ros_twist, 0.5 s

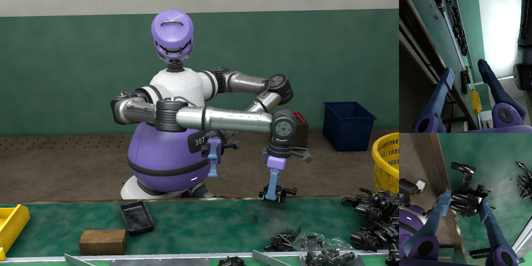R 631 -158 813, -7 -3 -100, 42 -91 0, 58. L 413 -185 825, 64 -77 1, 0 1 100, 52. Camera 1154 -986 1405, -65 65 -39, 71 70 -2

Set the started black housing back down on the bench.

right_twist: {linear: {x: 0.026, y: 0.031, z: -0.069}, angular: {x: 0.00, y: 0.01, z: 0.29}}
right_gripper: {position: 0.045}
left_twist: {linear: {x: 0.000, y: 0.000, z: 0.000}, angular: {x: 0.00, y: 0.00, z: 0.00}}
left_gripper: {position: 0.052}
